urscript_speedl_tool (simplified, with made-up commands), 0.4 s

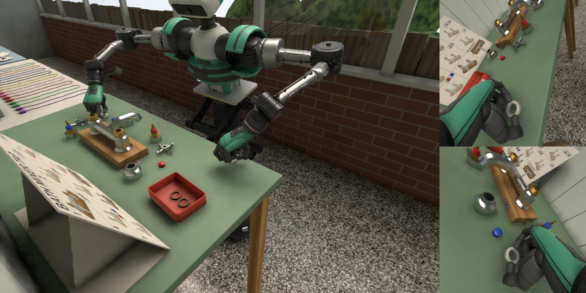R -531 525 1024, 0 100 0, 6 0 -100, 16, tips 17 24 107, 18 67 107, 6 43 69, -10 40 61, -21 39 55. L 18 518 669, 0 100 0, 100 0 7, 16, tips 17 -25 106, 17 -68 108, 6 -44 68, -10 -40 61, -21 -40 55. Base. Camera 1380, -2 56 83, 100 4 0

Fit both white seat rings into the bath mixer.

right: speedl(in_tool([0.004, 0.026, -0.088, 0.00, 0.00, 0.00]), a=5)
right: rq_move(252)
right: set_thumb([0.000, 0.000, 0.000])
right: set_index([0.000, 0.000, 0.000])
right: set_middle([0.000, 0.000, -0.005])
right: set_ring([0.000, 0.002, -0.005])
right: set_little([-0.001, 0.003, -0.004])
left: speedl(in_tool([0.047, -0.180, -0.077, 0.00, 0.00, 0.00]), a=5)
left: rq_move(252)
left: set_thumb([0.000, 0.000, 0.000])
left: set_index([0.000, 0.000, 0.000])
left: set_middle([0.000, 0.000, -0.007])
left: set_ring([0.000, -0.002, -0.004])
left: set_little([-0.001, -0.004, -0.007])
set_base([0.000, 0.000, 0.000])
